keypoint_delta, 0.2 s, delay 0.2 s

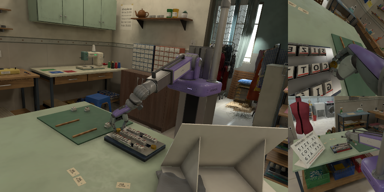R -100 470 987, 0 100 0, -98 0 -19, 20, tips 14 29 122, 24 66 123, 6 64 122, -8 28 66, -17 31 57. Base. Camera 518, 2 27 96, 100 -8 0

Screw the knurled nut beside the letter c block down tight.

R499500500492501527511501472t499497499i500503500m500504500r500500499l501499501 B500500500
